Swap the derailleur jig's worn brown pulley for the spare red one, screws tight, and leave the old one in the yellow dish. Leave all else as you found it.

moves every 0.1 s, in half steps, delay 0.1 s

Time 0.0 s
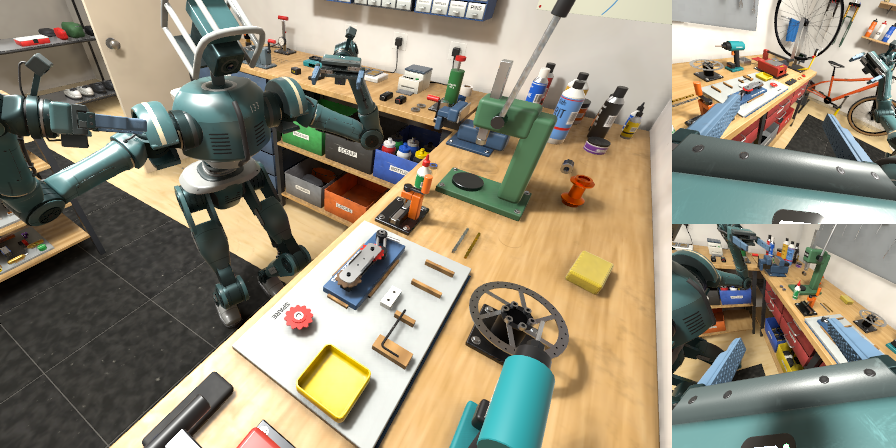C539 R412571403585528545553459425110e335619405 L502574485485514402401498515110e537636543

hold
R500496500 L500496500
R500488500e500488500 L500488500e500488500
R500478500e499478501 L500478500e499478499
R500468500e499466501 L500468500e499470499
R500460500e501460499 L500460500e500458500
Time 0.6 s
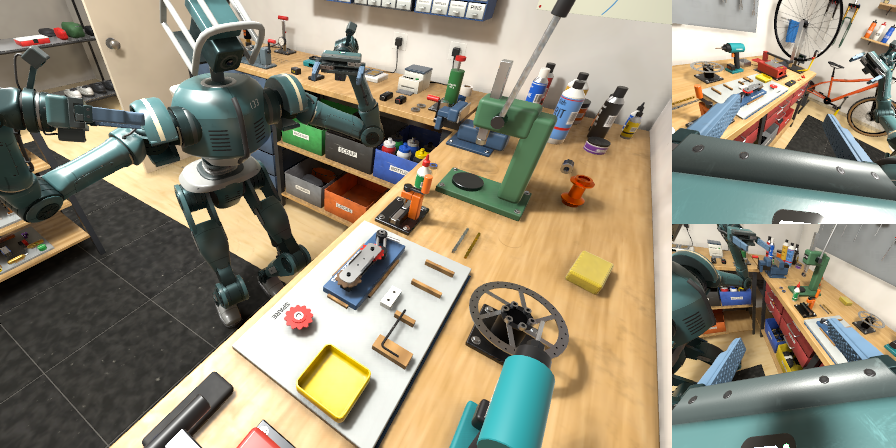C539 R412567403585528545553459425110e335616404 L502570485485514402401498515110e537633543

R500450500e506454497 L500450500e503448503
R500448500e506452497 L500448500e503446503
R500450500e503452497 L500450500e501450501
R500456500e500456500 L500456500e500456500
R500460500e499458501 L500458500e500460500
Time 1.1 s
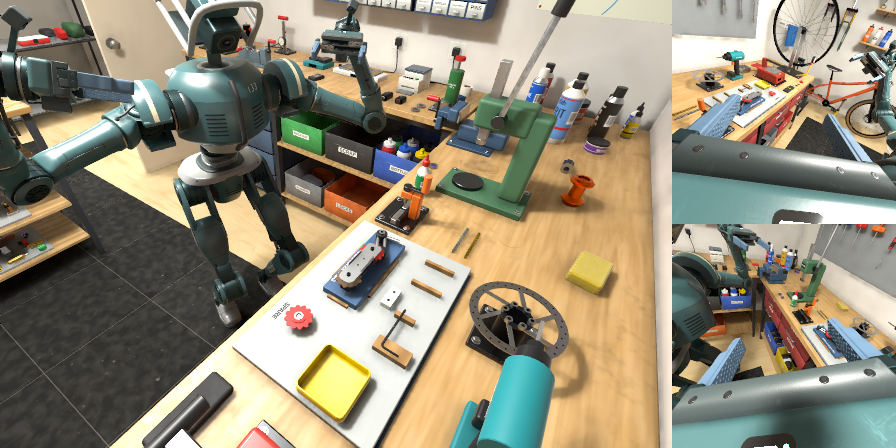C539 R412554403585528545553459425110e336604404 L502557485485514402401498515110e538620543

R500458500e499458501 L500458500e500458500
R500456500e500458500 L500458500e500458500
R500456500e501458499 L500458500e500458500
R500458500e500458500 L500458500e500458500
R500462500e497460503 L500462500e499462499
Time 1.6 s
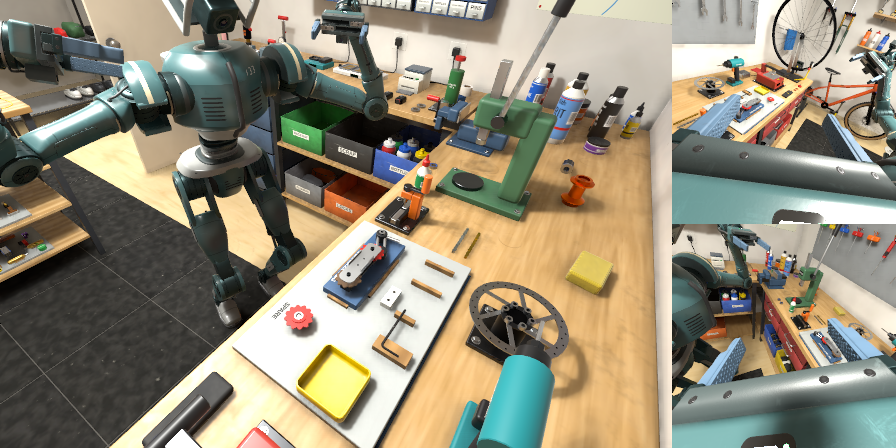C539 R412542403585528545553459425110e336592404 L502545485485514402401498515110e538608543

R500460500e499458501 L500460500e500460500
R500460500e500460500 L500460500e500458500
R500462500e500462500 L500460500e500460500
R500462500e500462500 L500462500e499462499
R500458500e500458500 L500460500e500460500
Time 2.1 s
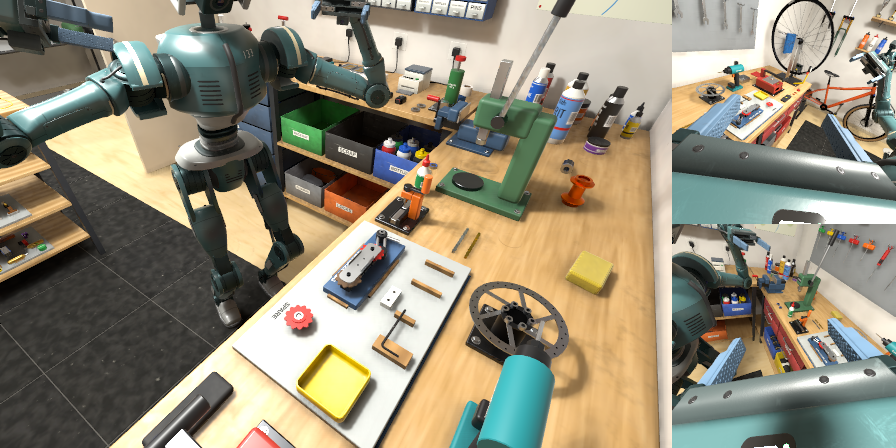C539 R412531403585528545553459425110e336581404 L502534485485514402401498515110e538597543

R500462500e500460500 L500462500e500462500
R500466500e499464501 L500466500e499466499
R500472500e493468504 L500472500e494474497
R500482500e493476504 L500482500e494484497
hold
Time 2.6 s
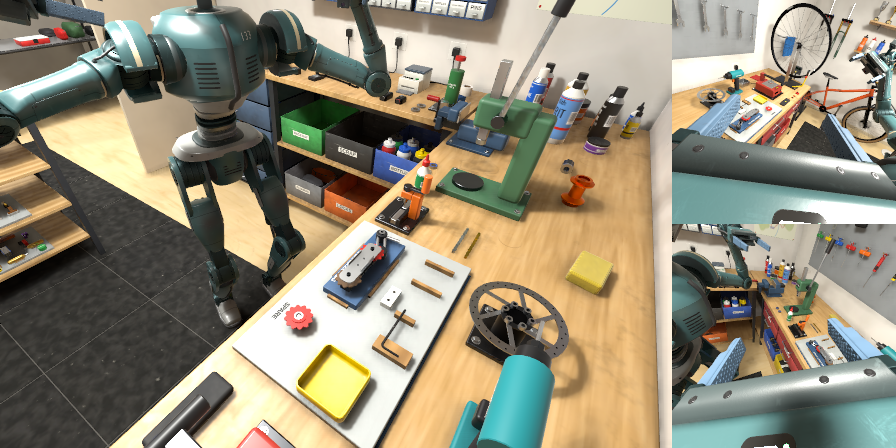C539 R412522403585528545553459425110e335571404 L502525485485514402401498515110e538587543

hold
hold
hold
hold
B501499501
B505495504
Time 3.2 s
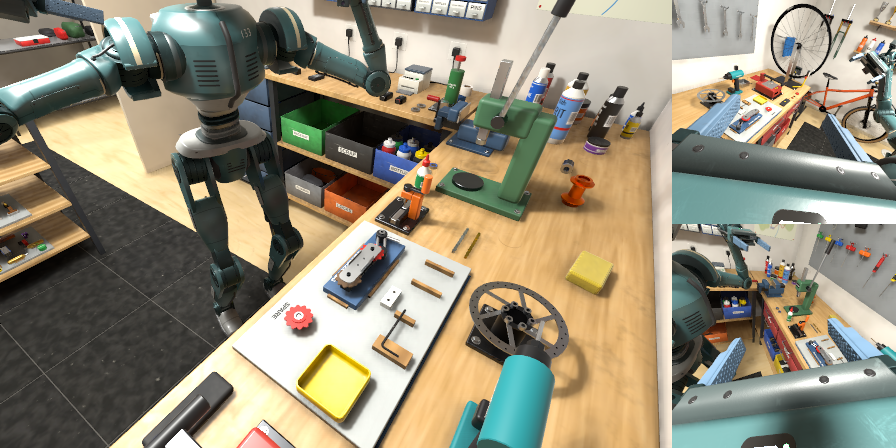C539 R412522403585528545553459425110e335570405 L502525485485514402401498515110e537587542

B511490507
B517485510
B522481514
B527477517
B531473520
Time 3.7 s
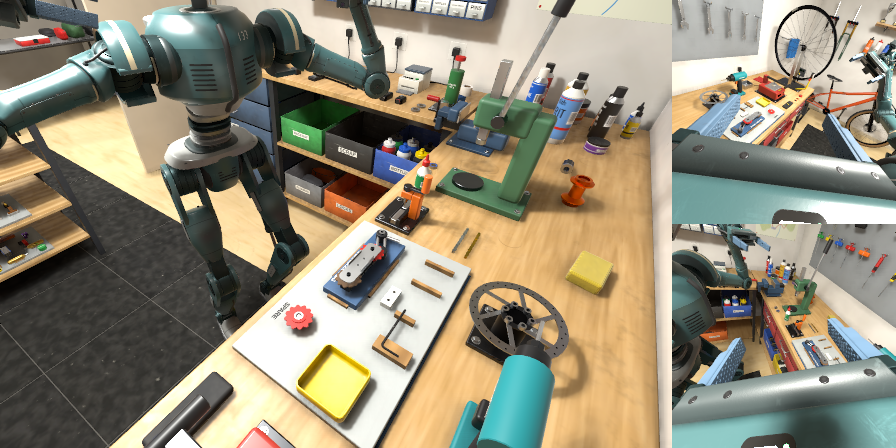C539 R416521392583528548556459427110e338570393 L503525478489514402401498511110e536587537

B534470522
B537468523
B540466525
R502500499 B541465526
B541465526
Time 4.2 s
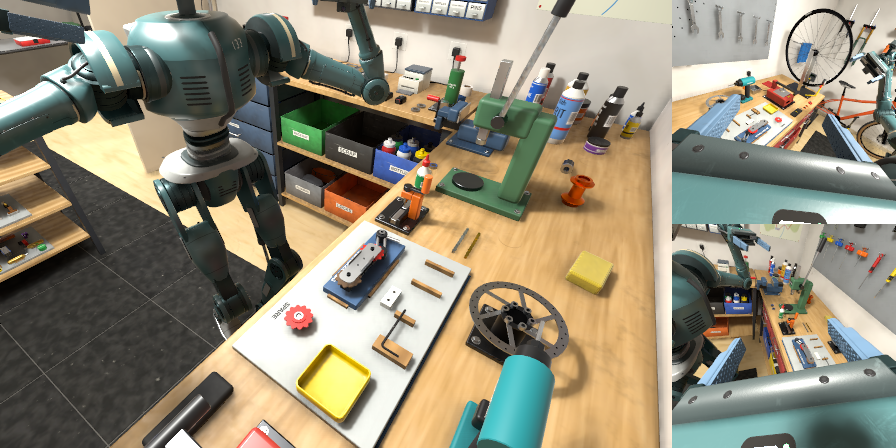C539 R427522366579528555562459433110e348570362 L505525459497514401400498502110e533587522

B541464526
B540465526
B539467525
B537469523
B533471521
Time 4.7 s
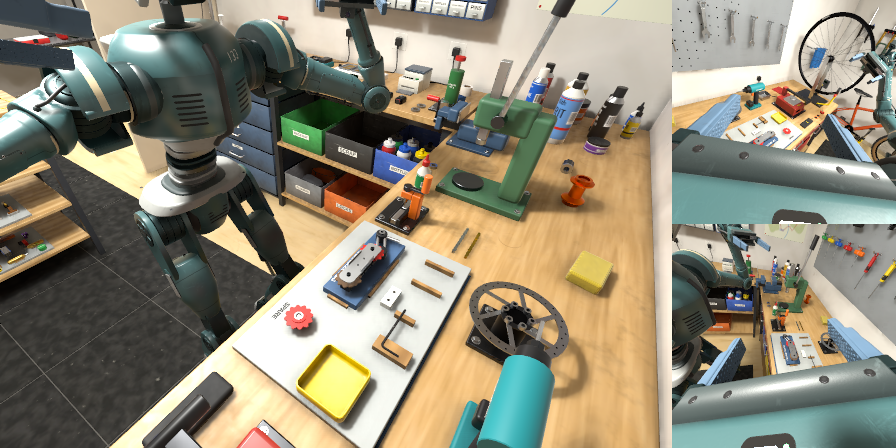C539 R441522339573528563568459439110e363570327 L510525439507514401400498493110e531587505

B529474519
B525478516
B520482513
B515487510
B510492507
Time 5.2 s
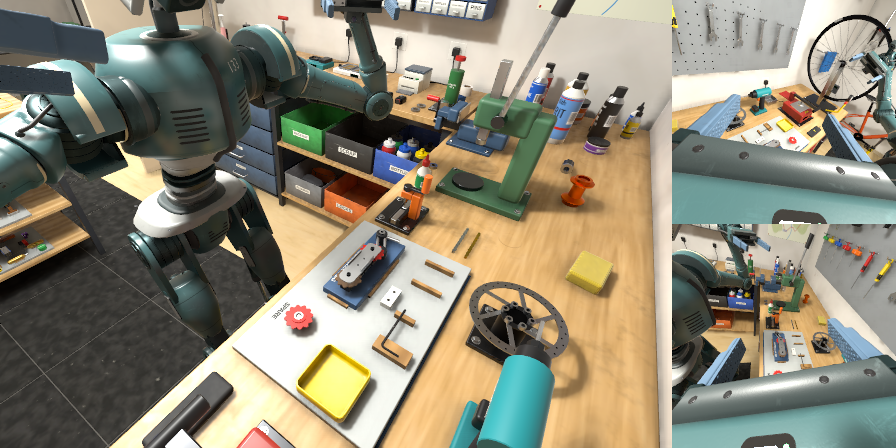C539 R451522322569528567572460443110e376570304 L514525427513514402401498486110e531587493

B505496503
hold
hold
hold
hold
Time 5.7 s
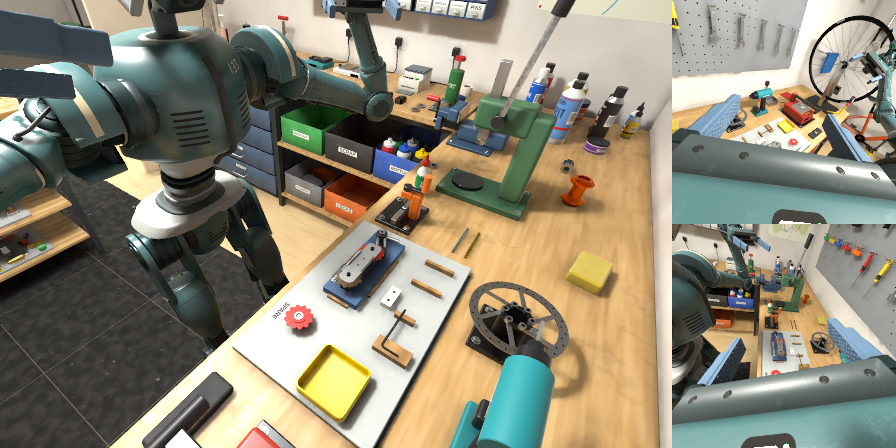C539 R452521321568528568572459444110e378570300 L514525426514514402401498486110e531587491

hold
E492509
E480524
E472533
E477527
hold
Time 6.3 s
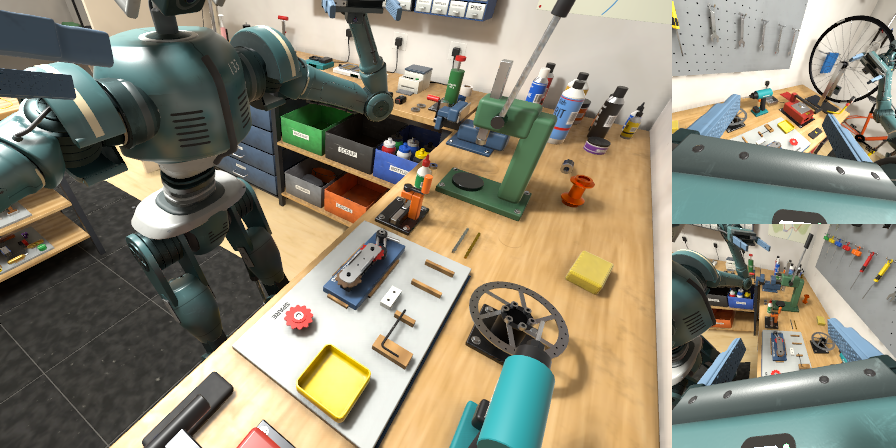C539 R453521321568528568572459444110e378570300 L514525425514514402401498485110e531587491

hold
hold
hold
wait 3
L501500497
L501500494502504499500
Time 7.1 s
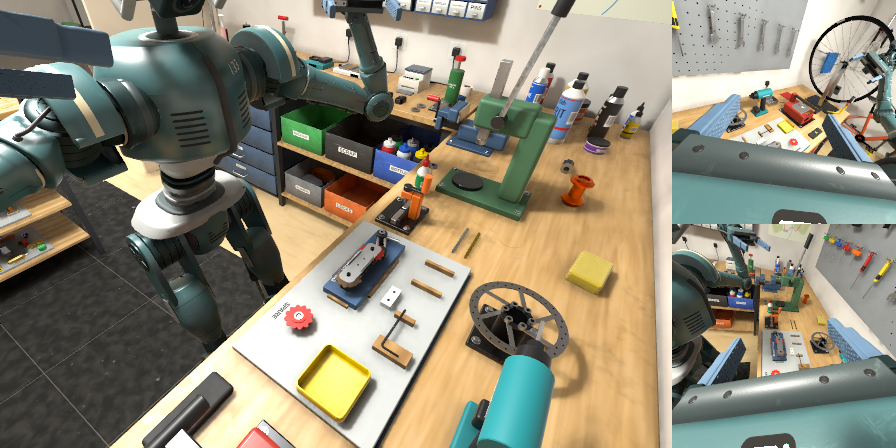C539 R453521321568528568572459444110e378570300 L514525425514514402401498485110e531587491

L504500488503508501500
L506502481504512502500
L508504473506516501500
L509504464507518500500
L511506456508522502500e506494484
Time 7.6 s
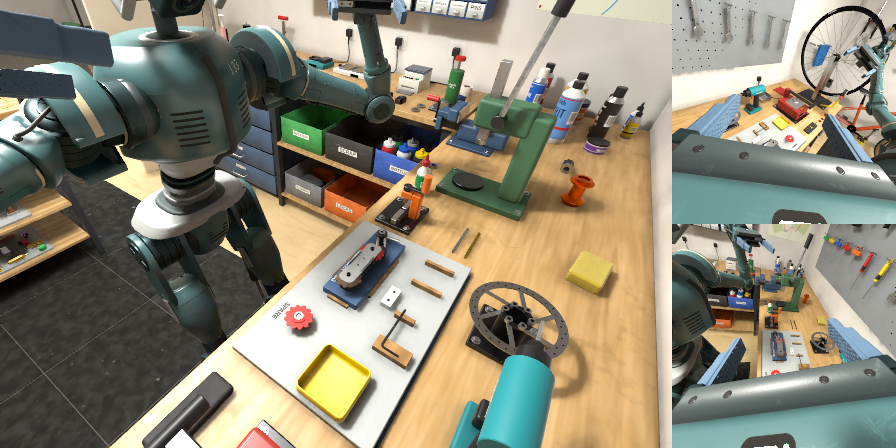C539 R453521321568528568572459444110e378570300 L516525420503518402400498496110e532587488

L512510448510524500500e507492485
L514514439510526500500e508494477
L515520431508528502500e507494468
L515526424509528503500e507494468
L515536417509528503500e507492468
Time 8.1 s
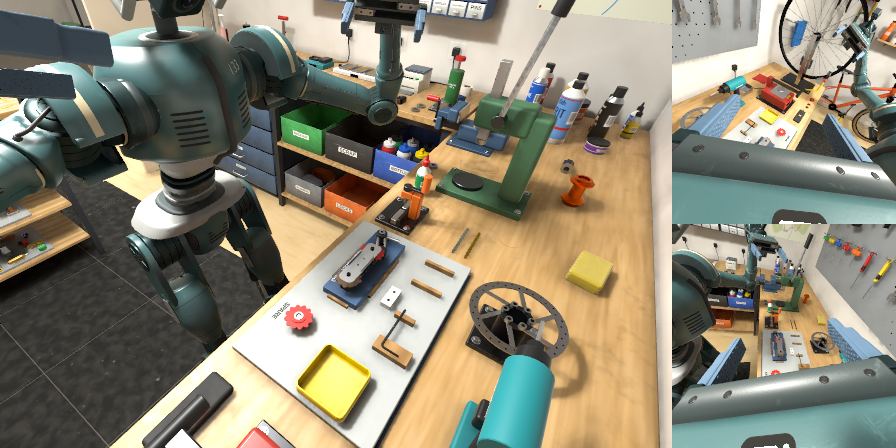C539 R453521321568528568572459444110e378570300 L520529404479526406402495520110e534585482

L516546411511526502500e507492468
L515556407511526502500e507490464
L513566403510524500500e505490462
L514578405510520500500e505488465
L514588408512518499500e504486468
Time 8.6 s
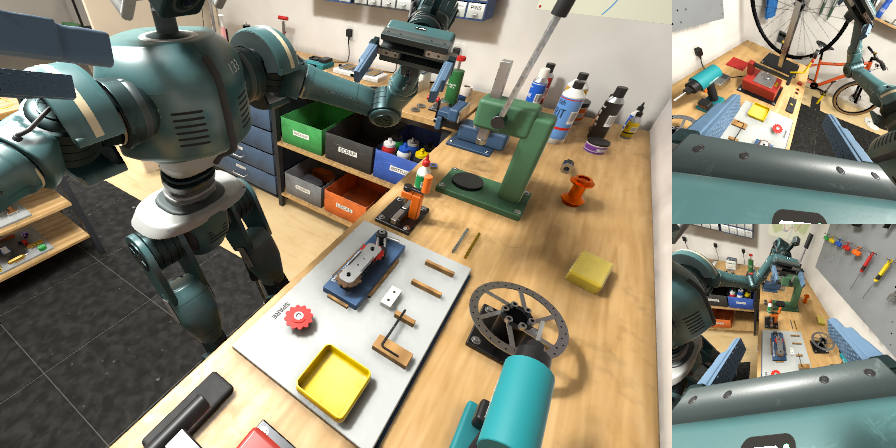C539 R453521321568528568572459444110e378570300 L523544379456535417410490543110e536583472

L514598412512516496500e503488466
L516606421513512494500e503486466
L517612430513508491500e503484469
L519614440513506491500e501486470
L523614452514506488500e499488471
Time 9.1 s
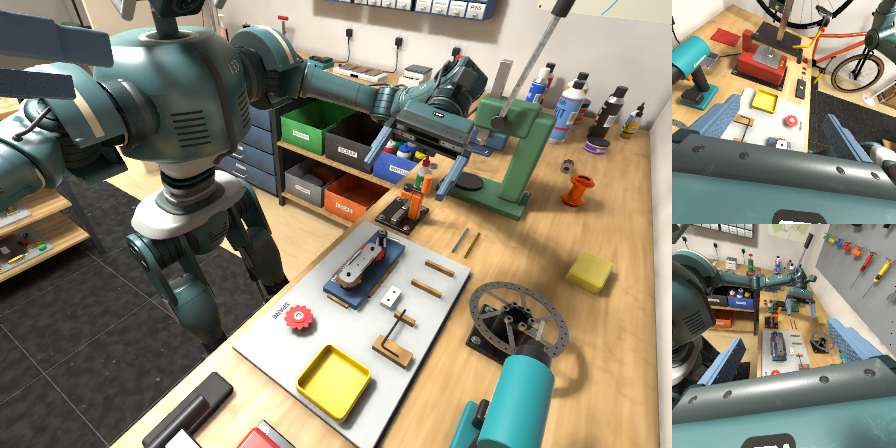C539 R453521321568528568572459444110e378570300 L527573357448546428416488553110e537579462

L528612463513504486500e499490474
L532604476511504485500e500486478
L531594486510502483500e501486480
L533586492510502483500e499488484
L532574497510502483500e499490484
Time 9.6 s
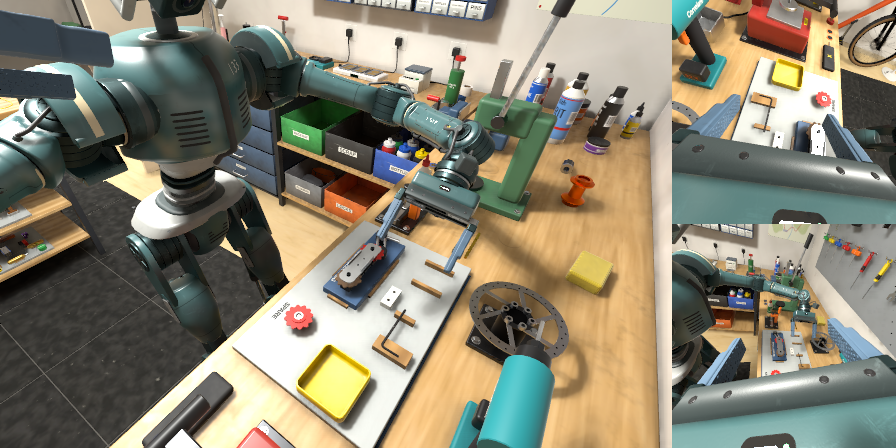C539 R453521321568528568572459444110e378570300 L535602349453561436417494556110e537576455

L530562501510502486500e499490484
L527550503506500488500e499494491
L522538504505500489500e500494493
L515524504504500492500e501492494
L508512502
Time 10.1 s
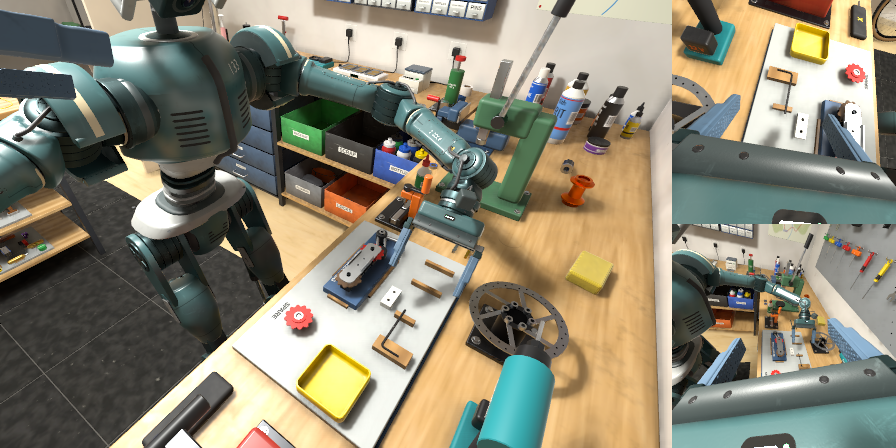C539 R453521321568528568572459444110e378570300 L542616350459570441418500557110e536574451

hold
hold
hold
L489512491500500500460
L474530479500502500460
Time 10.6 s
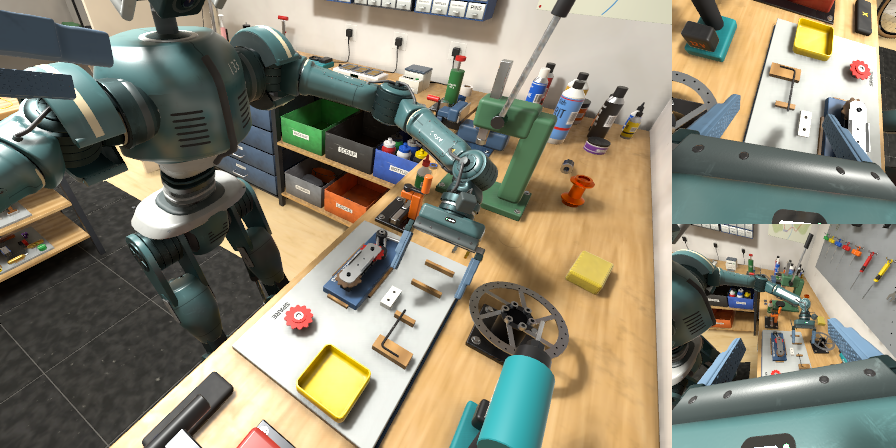C539 R453521321568528568572459444110e378570300 L543618350460570441417500556110e536573451

L458550468500502500460
L453560460500502500460
L462552466500502500460
L475540474500502500460
L486532483500500500460
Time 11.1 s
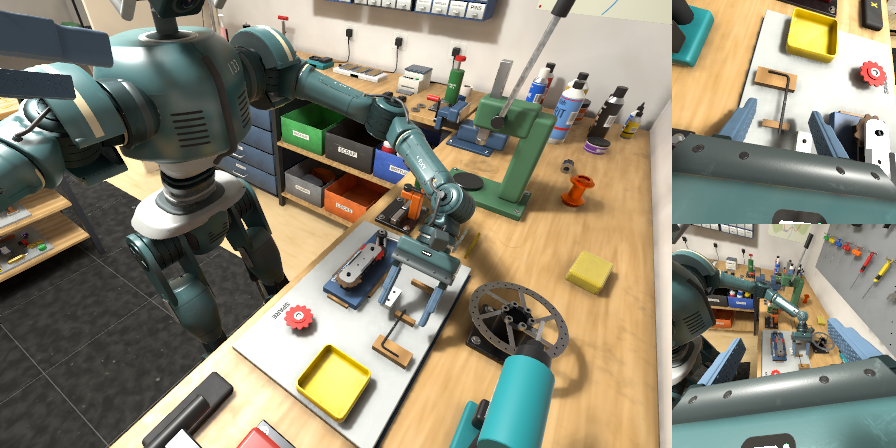C539 R453522321568528568572459444110e378570300 L532630341459570442419500558065e533579444

L488528486500500500465
L494514492
hold
hold
hold
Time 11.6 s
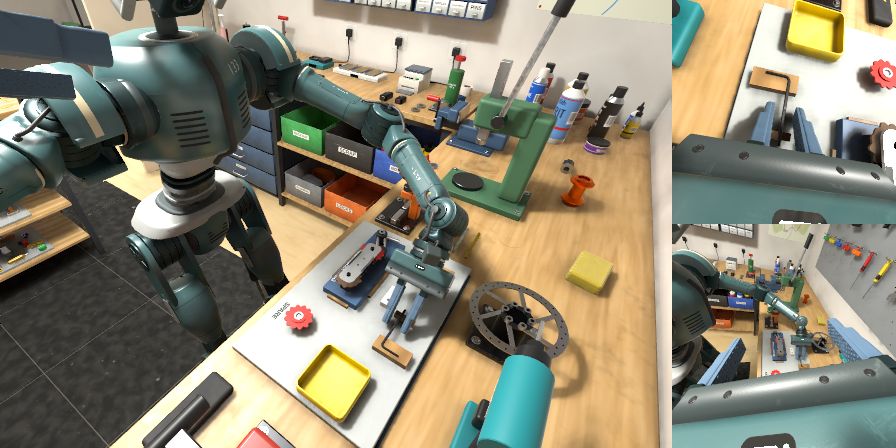C539 R453521321568528568572459444110e378570300 L530635339458570442419500558026e531582440

L500500500500500500474
hold
hold
hold
hold
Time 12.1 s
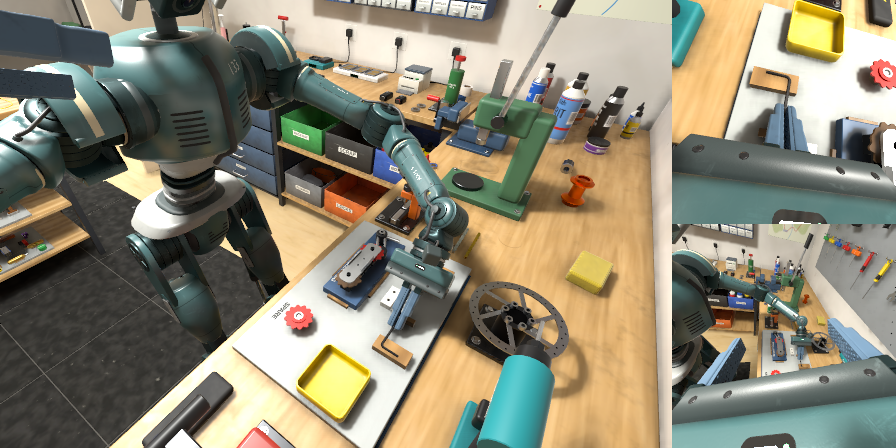C539 R453521321568528568572459444110e378570300 L530635339458570442419500558004e531582441

hold
L500498500
L500480500
L501456502498500501500
L496432505493498505500
L486420512488498508500
L479426522480496514500
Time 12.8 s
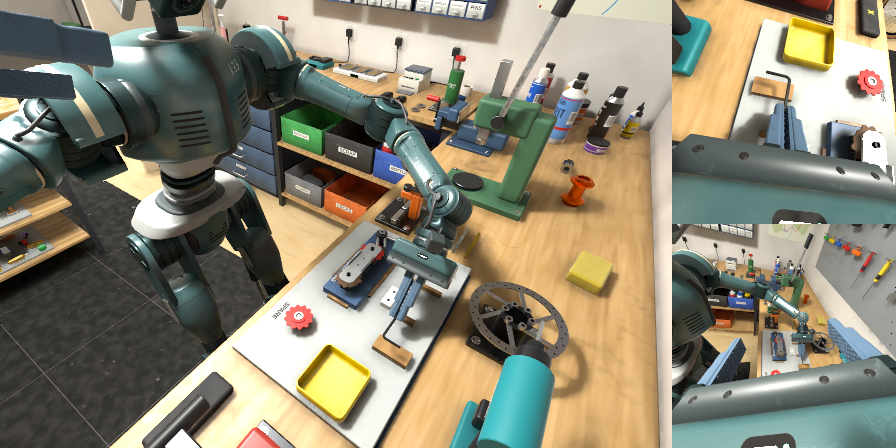C539 R453521321568528568572459444110e378570300 L530626339458569441418500558003e533579443

L472436529471494518500
L467442533468494520500
L467442533468496520500
L467442533468496520500
L468442534469494522500
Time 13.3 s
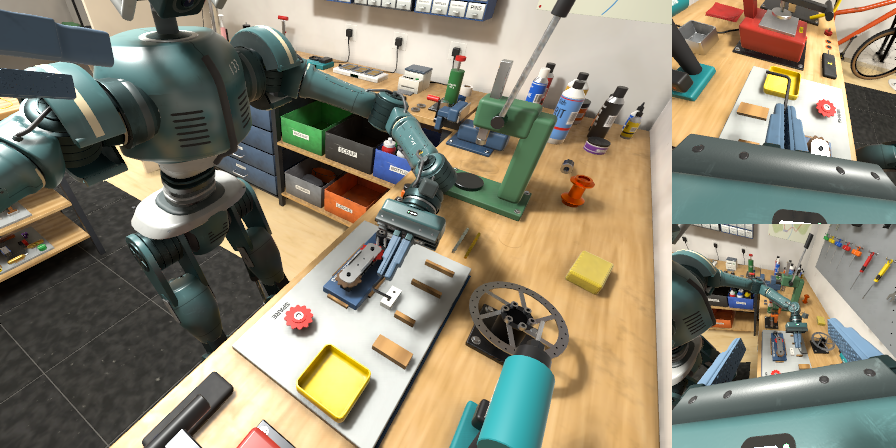C539 R453521321568528568572459444110e378570300 L522608347453545424415501553003e536582462

L469442536469494522500
L471444532469496519500
L475458524476496514500
L484472516485498510500
L493486507
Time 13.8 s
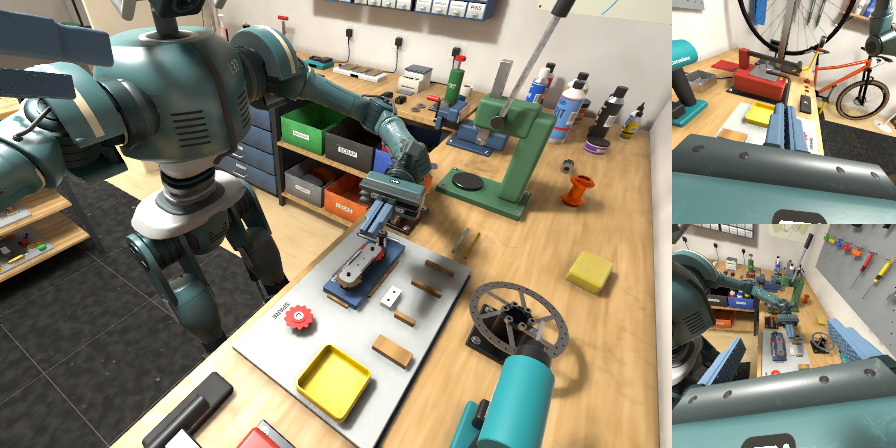C539 R453521321568528568572459444110e378570300 L515593355452514413412500548003e532592477

L499496503498500501500
L500500500
hold
hold
R503502501501500502500
R512506499507502507500
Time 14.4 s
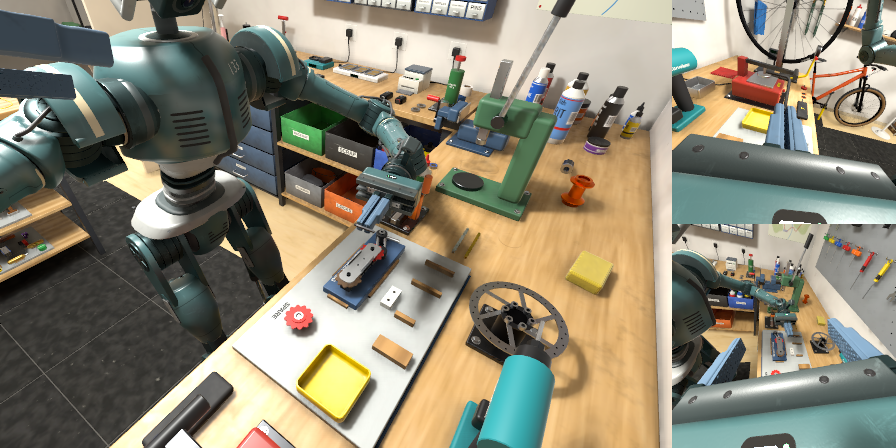C539 R453521321568528568572459444110e378570300 L514591357452511413412499548003e532593478

R524512500515502514500
R536518502520504522500
R548524506525506529500
R557532509530506536500
R565540513532508543500e533498494
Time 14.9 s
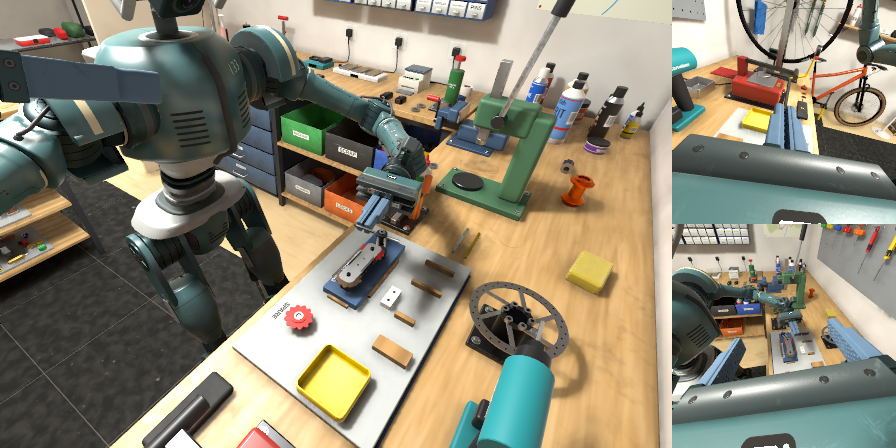C539 R460525321566529570575481437110e382570299 L514591356452511413412499548003e532593478

R572546516535510551500e533492494
R576552522536512555500e540490494
R580560527535514558500e544496496
R578566531533516562500e542492498
R573572535530518564500e542484498
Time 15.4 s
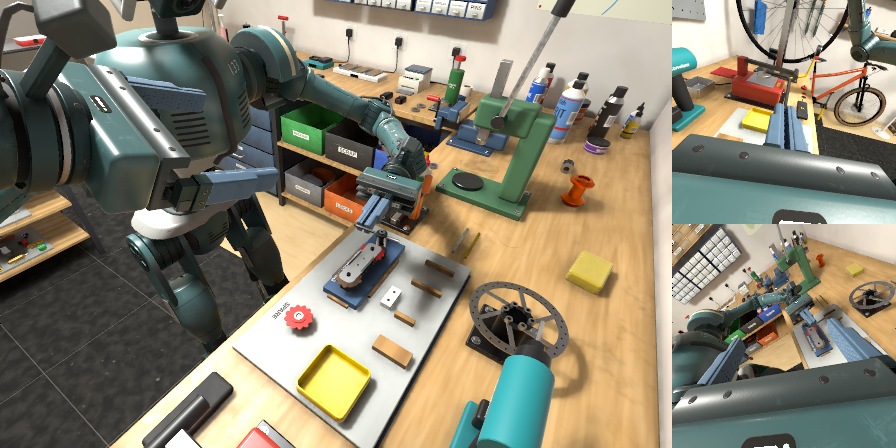C539 R480539327557535575564538433110e393569297 L514591356452511413412499548003e532593478

R568574535524522563500e540482499
R561576535519522562500e544484501
R553574534517522559500e543482502
R545574530513524554500e536478502
R536568524510524549500e531480503
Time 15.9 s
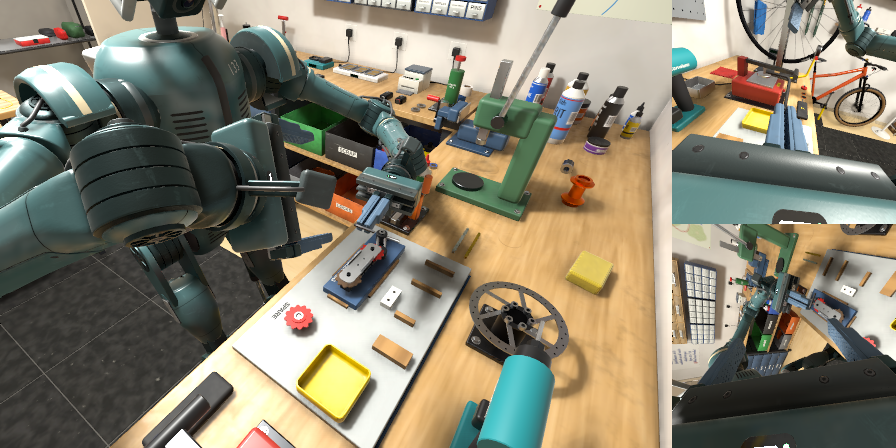C539 R498559337545549574516578439110e405564297 L514591356452511413412499548003e532593478

R527560518505522543500e527484503
R521550512502518535500e524484503
R514540510501516526500e516488501
R509530506501512519500e513494501
R505516504500506510500e507496503
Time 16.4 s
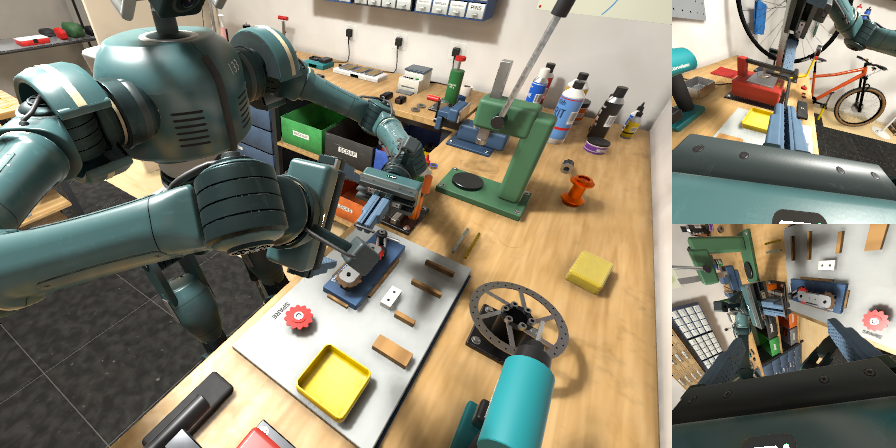C539 R505575341538561569475579444110e412560298 L514591356452511413412499548003e532593478

Re503496501
R500500500500500500500
hold
hold
R506506508500500500460
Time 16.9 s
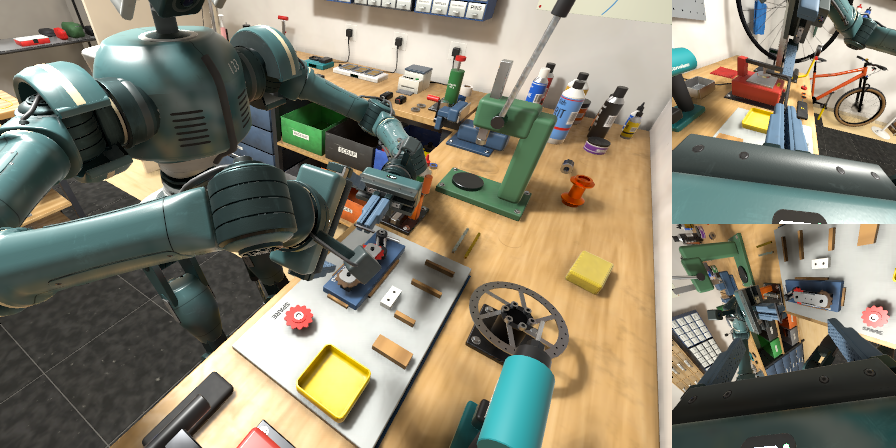C539 R506577342537563568469578445110e412559298 L514591356452511413412499548003e532593478

R511514519500500500460
R517520527502500499460
R519522531502500499460
R517520527502500499460
R513516523501500497460
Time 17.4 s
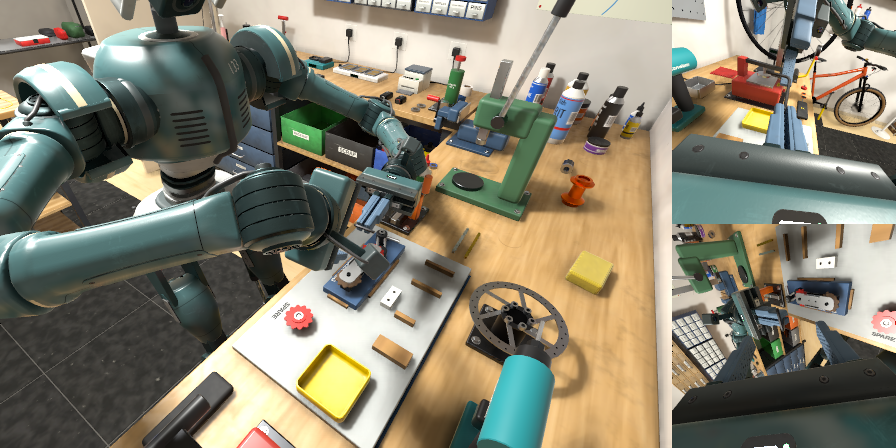C539 R510581348537562569470578445077e415561299 L514591356452511413412499548003e532593478

R510516518500500500460
R509516516500500500461
R509514516
R507512514
hold
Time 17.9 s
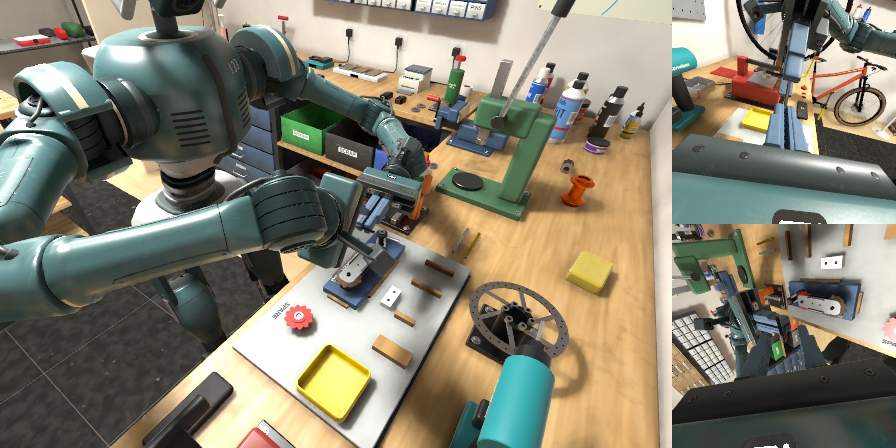C539 R512585353538562569470579446032e418563300 L514591356452511413412499548003e532593478

hold
hold
R500500500500500500476
hold
hold
hold
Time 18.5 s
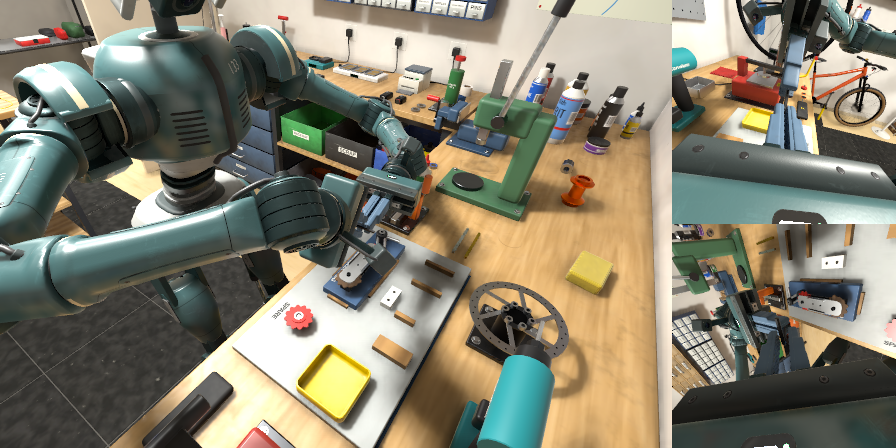C539 R513586353538562569470579446009e419563300 L514591356452511413412499548003e532593478

hold
hold
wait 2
L500500500500500500525
hold
hold
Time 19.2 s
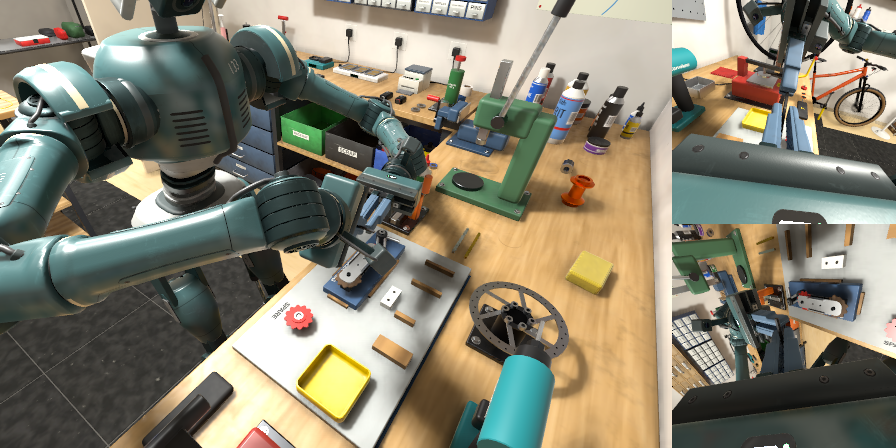C539 R513586353538562569470579446003e419563300 L514591356452511413412499548013e531593478

hold
hold
hold
L504500509
L514498527
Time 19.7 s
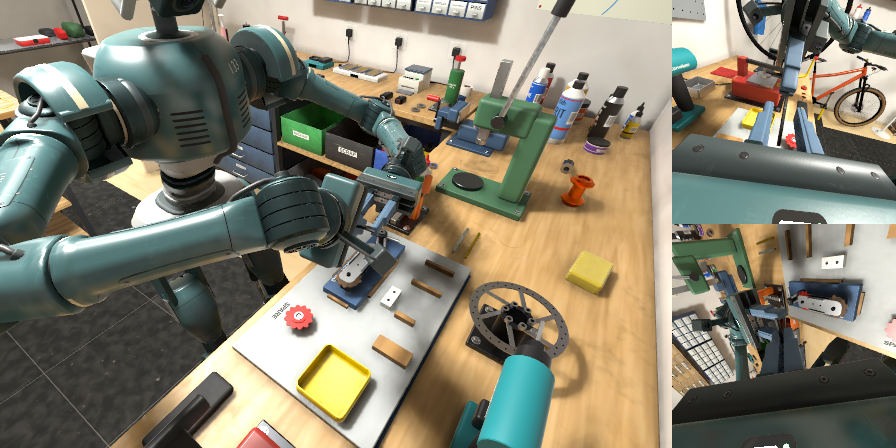C539 R513586353538562569470579446003e419563300 L514591357452511413412499548028e531593478

L524498552502498499532
L534504576503496498500
R500500500499502503500 L527524588509492496500e485472591
R501500502496508505500 L506550586520484494500
R502502503494514509500 L491566582526478492500
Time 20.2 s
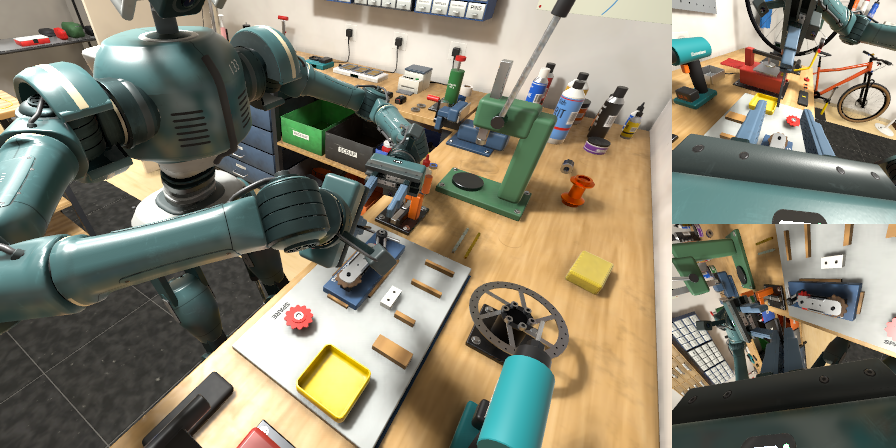C539 R513586353538563568469578446003e419563300 L520595374457517411410499543051e529589494

R501504504491520516500 L488572581528478491500
R500506507489524520500 L489572578526480492500
R503506508489526520500 L489568576526480492500
R502506506490526521500 L490556563521482492500
R500506507490528521500 L495538542515488494500
